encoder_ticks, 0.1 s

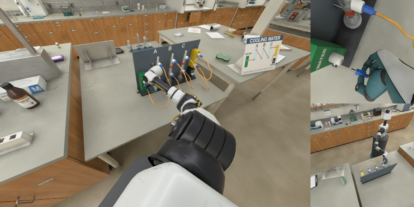R joints 14 52 80 48 -79 125, 472 -573 121, 62 39 -68, -36 -63 -69, 3, tips 19 33 106, 18 59 109, 6 45 63, -10 43 56, -22 42 51. Torso joints 371. Base. Head -55 49. Camera 46 -71 709, 36 -54 -76, -82 -57 2
2202,2639,2961,2599,1147,3472,3,19,33,106,18,59,109,6,45,63,-10,43,56,-22,42,51,371,0,0,2048,1417,2601

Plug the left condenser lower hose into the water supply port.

2259,2631,2899,2599,1115,3469,0,20,42,102,20,48,102,6,45,63,-10,43,56,-21,41,52,371,0,0,2048,1418,2601
